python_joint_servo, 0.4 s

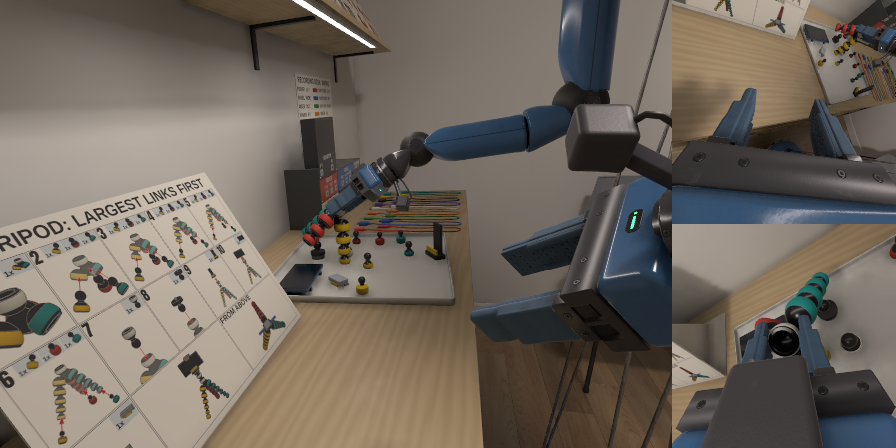R joints 16 -7 91 18 -29 6, 559 -317 953, 83 -8 -55, -34 -85 -39, 33. L joints 43 3 92 60 -103 117, 449 304 1024, 44 -75 -50, -62 -65 43, 60. Torso joints 845. Base. Camera 589 592 1167, -3 -96 -26, -100 5 -8
right.servo_j([0.278, -0.119, 1.589, 0.315, -0.508, 0.111])
right.gripper.move(0.033)
left.servo_j([0.752, 0.046, 1.601, 1.051, -1.804, 2.050])
left.gripper.move(0.060)
torso.move(0.845)
base.move(0.000, 0.000, 0.000)

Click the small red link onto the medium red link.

right.servo_j([0.318, 0.041, 1.645, 0.151, -0.846, 0.082])
right.gripper.move(0.000)
left.servo_j([0.751, 0.047, 1.601, 1.051, -1.804, 2.051])
